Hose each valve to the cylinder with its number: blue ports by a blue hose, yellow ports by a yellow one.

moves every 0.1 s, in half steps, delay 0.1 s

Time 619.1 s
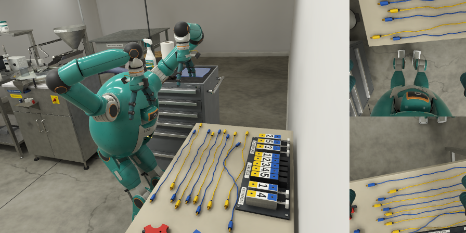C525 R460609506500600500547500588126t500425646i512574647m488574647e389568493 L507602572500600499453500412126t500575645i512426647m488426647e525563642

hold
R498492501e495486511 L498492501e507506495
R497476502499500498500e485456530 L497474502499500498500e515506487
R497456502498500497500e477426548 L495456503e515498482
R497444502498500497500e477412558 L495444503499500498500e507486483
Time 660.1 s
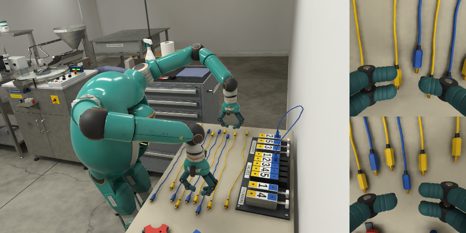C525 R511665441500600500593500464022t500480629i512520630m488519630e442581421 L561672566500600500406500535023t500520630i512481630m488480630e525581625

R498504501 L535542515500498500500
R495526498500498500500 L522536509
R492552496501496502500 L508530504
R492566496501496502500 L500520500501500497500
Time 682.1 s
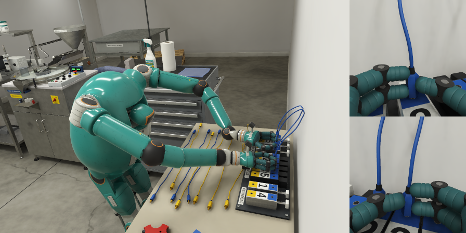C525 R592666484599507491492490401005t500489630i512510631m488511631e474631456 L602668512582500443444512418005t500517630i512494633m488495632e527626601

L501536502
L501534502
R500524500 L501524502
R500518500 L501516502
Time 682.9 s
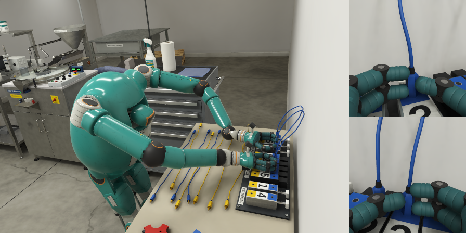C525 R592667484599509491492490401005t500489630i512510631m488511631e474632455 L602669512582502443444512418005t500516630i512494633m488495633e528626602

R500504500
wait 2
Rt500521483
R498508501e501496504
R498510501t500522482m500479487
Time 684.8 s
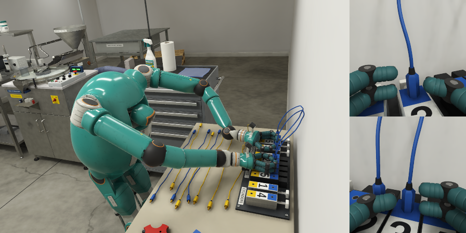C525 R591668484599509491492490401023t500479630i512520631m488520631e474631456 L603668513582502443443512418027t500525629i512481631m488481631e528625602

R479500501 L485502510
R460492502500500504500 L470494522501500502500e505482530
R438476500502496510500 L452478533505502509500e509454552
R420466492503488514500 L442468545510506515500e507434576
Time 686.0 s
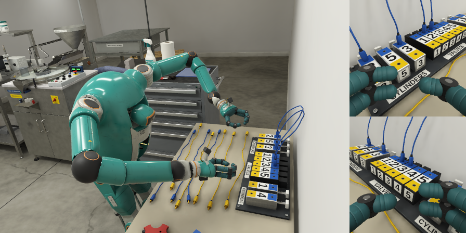C525 R541658467588527539544487411023t500479630i512520631m488520631e431612414 L570659549547539421412513455023t500521629i512481631m488481631e516596649

R392488463475472552500 L430498575546536515500
R392496468474472555500 L430504565548536514500
R400504471471470549500 L434510557551534515500
R408510477469468544500 L439512553552532515500
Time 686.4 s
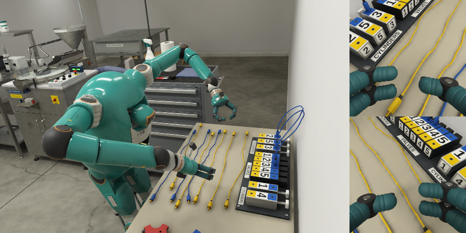C525 R517657460561564546566491425023t500479630i512520631m488520631e417589412 L554659566522568430402515484023t500521629i512481631m488481631e504585660

R417514484467468536500 L443516547554530512500
R424514490463470533500 L446518539555530509500
R433518497460470534500 L448522532556528507500
R443520502455472534500 L453522528555528503500
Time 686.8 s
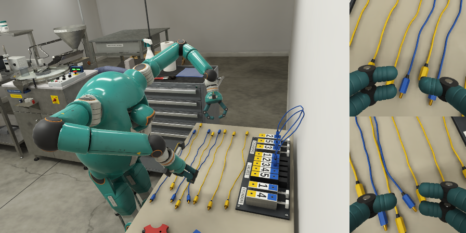C525 R498660457532587537583493445023t500479630i512520631m488520631e413582413 L541663576503591459401508511023t500521629i512481631m488481631e503580660

R453520505453476535500 L459522522551526500500
R460518508454480532500 L465520515544524498500e539486449
R473514508462486525500 L476516509533518498500
R485508506474492516500 L485510506523512498500
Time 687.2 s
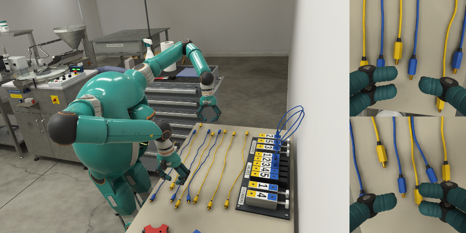C525 R488664457506600508592498462023t500479630i512520631m488520631e423579415 L533667581500600493405502531023t500521629i512481631m488481631e510578651

R493502503488496509500
L497502499503502501500
hold
L500500500500500500500
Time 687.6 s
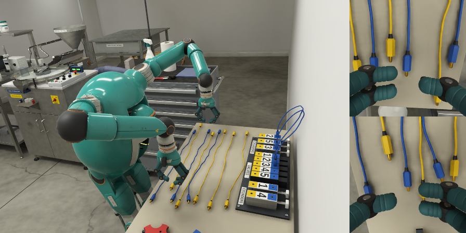C525 R486665457500600500593500464023t500479630i512520631m488520631e429579417 L531668582500600500406500535023t500521629i512481631m488481631e513577647

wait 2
R501500502
R501498502e504490505
Re504490505
hold
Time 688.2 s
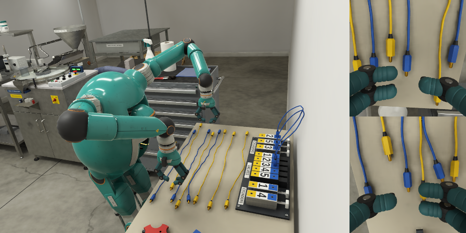C525 R486665457500600500593500464023t500479630i512520631m488520631e429578417 L531668582500600500406500535023t500521629i512481631m488481631e513577647

hold
hold
hold
R501500504 L501500504 B500499500
R503500507 L503500507 B500497500
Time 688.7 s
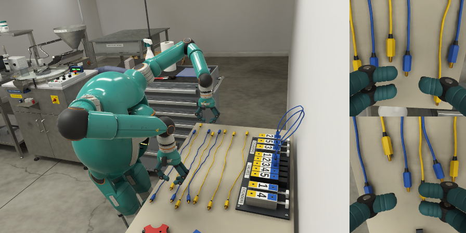C525 R486664457500600500593500464023t500479630i512520631m488520631e429577417 L531668582500600500406500535023t500521629i512481631m488481631e513577647

R504500511 L504500511 B500494500
R505500513 L505500513 B500492500
R506500517 L506500515 B500490500
R508500521 L507500519 B500489500
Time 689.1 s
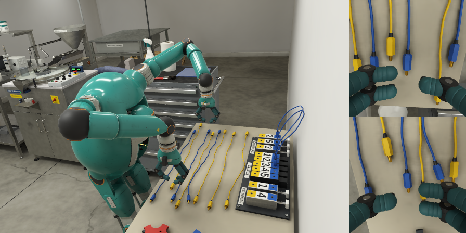C525 R486664458500600500593500464023t500479630i512520631m488520631e430577416 L532668582500600500406500535023t500521629i512481631m488481631e511577647

R508500522 L509500524 B500488500
R509500524 L510500526 B500487500
R510500526 L510500526 B500486500
R512500527 L511500528 B500485500
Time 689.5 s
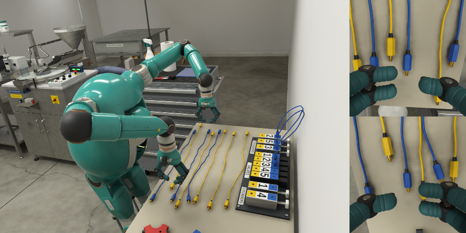C525 R486664458500600500593500464023t500479630i512520631m488520631e433577412 L532668582500600500406500535023t500521629i512481631m488481631e506577645

R513500529 L511500530 B500484500
R511500530 L511500530 B499484500
R511500530 L511500530 B499484500
R511500530 L511500528 B500484500
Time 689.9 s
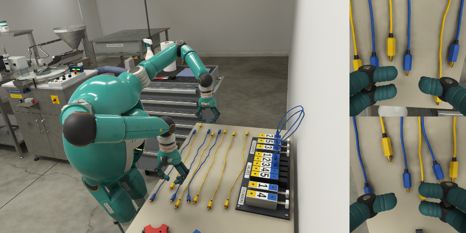C525 R486664457500600500593500464023t500479630i512520631m488520631e436578408 L531668582500600500406500534023t500521629i512481631m488481631e501578643

R511500530 L513500529 B500484500
R511502528 L512500527 B500485500
R510500526 L510500526 B500486500
R509498524 L509500524 B500487500
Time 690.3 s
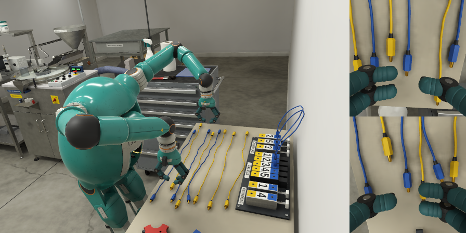C525 R486665457500600500593500464023t500479630i512520631m488520631e440578405 L531668582500600500406500535023t500521629i512481631m488481631e495578640

R508500522 L508500522 B500489500
R507502519 L507500519 B500490500
R506500515 L506502515 B500492500
R504500511 L504500511 B500493500
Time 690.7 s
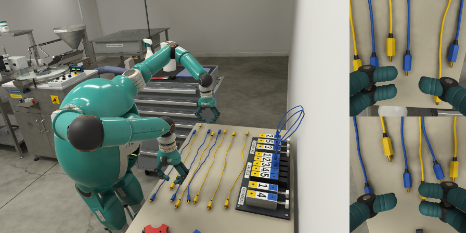C525 R486664457500600500593500464023t500479630i512520631m488520631e442578403 L531668582500600500406500535023t500521629i512481631m488481631e491579637

R504500509 L505500509 B500495500
R503500507e507494506 L504500505 B500497500
L501500504
hold
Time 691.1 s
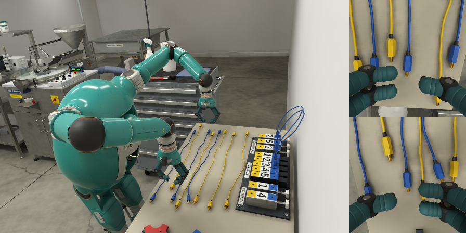C525 R486664457500600500593500464023t500479630i512520631m488520631e443578402 L531668582500600500406500535023t500521629i512481631m488481631e489579636

hold
hold
hold
L500520504
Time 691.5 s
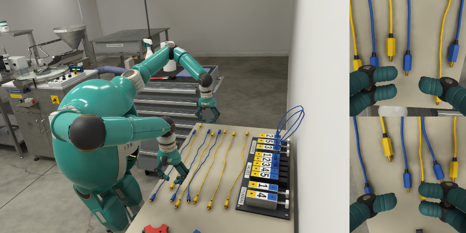C525 R486664457500600500593500464023t500479630i512520631m488520631e443578402 L531668582500600500406500535023t500521629i512481631m488481631e489579636

R500504500 L499542509
R497528499500498500500 L500550511
R495554498500496500500 L499548509
R494566496500496500500 L500540504
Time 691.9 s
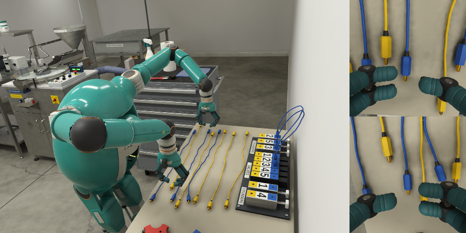C525 R486667457500600500594500465023t500479630i512520631m488520631e444579402 L531675584500600500406500535023t500521629i512481631m488481631e491581635

R494562496500496500500 L501530502
R495548498 L500520500
R497534499 L498512501499498498500
R500520500 L485504506499490498500
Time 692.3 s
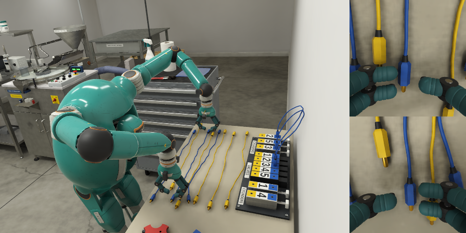C525 R485680457500600500595500467023t500479630i512520631m488520631e446586402 L531682584500600500406500534023t500521629i512481631m488481631e493583634

R498512501500502500500 L469502509500482500500
R489506504500510500500 L463500510501478502500
R476502511500516500500e500494500 L464500507501478502500
R471500513500520500500 L480502499504486499500
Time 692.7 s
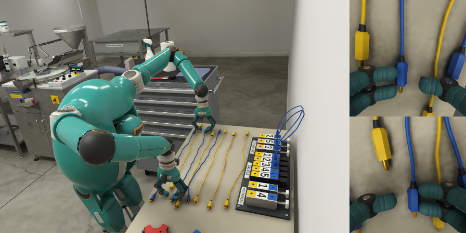C525 R483683457500600500593500463023t500479630i512520631m488520631e447588402 L525682586500600500402500522023t500521629i512481631m488481631e490583637

R474500512498520501500 L498502490510496498500
R493502503491512505500 L509502484512500498500
R509506496486504509500 L509506484510500498500
R511510496489500506500 L505512492506500500500
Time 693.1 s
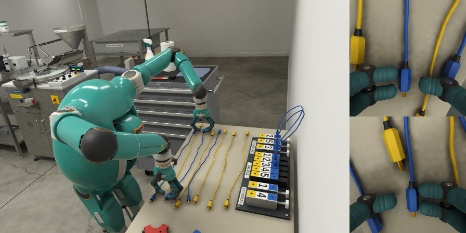C525 R479683459498600496588500453023t500479630i512520631m488520631e448588403 L524682584502600507402500518023t500520629i512481631m488481631e492583635

R504514499 L501518497e517500483
R500518500498500501500 L496522501e512502487
R498518501 L494524502t500502502e507508495
R498518501 L499516503i500499501
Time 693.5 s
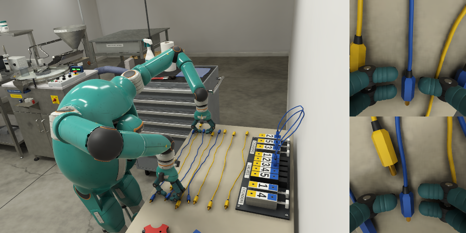C525 R481685458496600492588499453022t500480628i512519629m488519630e452589406 L525685583502600508402500518022t500520629i512482629m488481631e495583632

Rt500500501m500499500 Lt500501502
Rt500502500i500498501m500497499 Li500499502
Rt500505499i500496500m500495499 Lt500502503i500499503
Rt500508498i500494500m500493498 Lt500498502i500502502m500504500
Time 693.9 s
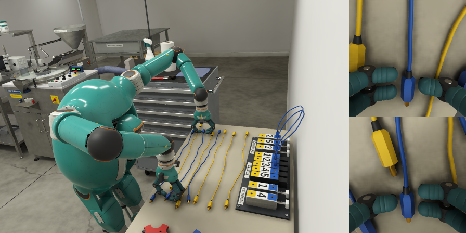C525 R481685458497600493588500453020t500481627i512518628m488518629e452589406 L525685583502600508402500518021t500520628i512481629m488481630e495584632

Rt500513494i500489497m500489495 Lt500497502i500503502
Rt500516491i500486495m500486493 Lm500504501
Rt500514493m500487494 Lt500497502i500503502m500504501
Rt500514493i500487497m500486494 Li500503502m500504501
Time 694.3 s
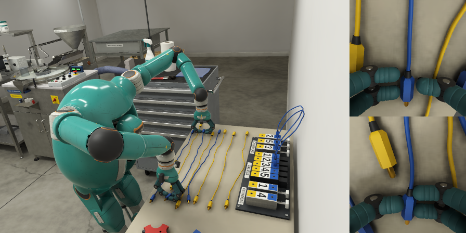C525 R481686458497600492588499453008t500488624i512513625m488513627e452589406 L525685583502600508402500518016t500517628i512484629m488485630e495584632

Rt500515492 Lt500498502i500503502m500504501
Ri500486496m500485494 Lt500503502i500503502m500505501
Rt500516491i500485495 Lt500503501i500503501m500499500
Li500503501
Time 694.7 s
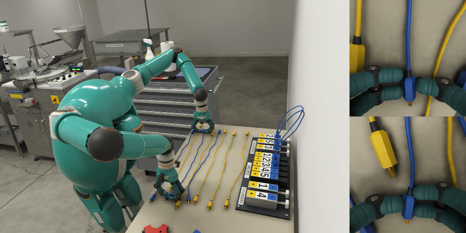C525 R481685458497600492588499453007t500488625i512513626m488513628e452589406 L525685583502600508402500518012t500516628i512487629m488488630e495584632

Rm500484492 Li500503501
Li500503502
hold
Lt500492498i500503499m500505498
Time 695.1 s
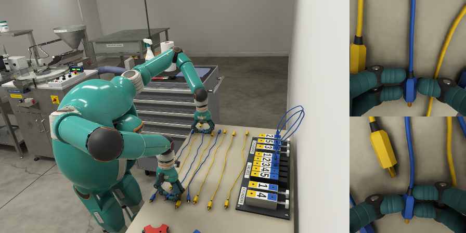C525 R481685458497600492588499453007t500488625i512513627m488512628e452589406 L525685583502600508402501518012t500518627i512490628m488488630e495584632

R496514500 Lt500484493i500509496m500512494
Lt500478487i500514492m500517490
Lm500516491
R496512500 L499510503t500481489i500515493m500516491
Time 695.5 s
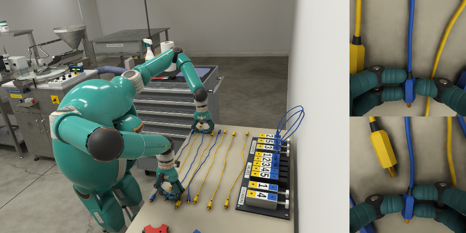C525 R481685458497600492588499453007t500488625i512513627m488512628e452589406 L525685583502600508402500518007t500514627i512491627m488489629e495584632

R496504500 L499502503
R496494500 L499492503i500516492m500517491
R498486501t500517489i500484492m500483491 L500484500t500481488i500517491m500518490
R501476504t500517489i500484492m500483491 L500476496m500517491
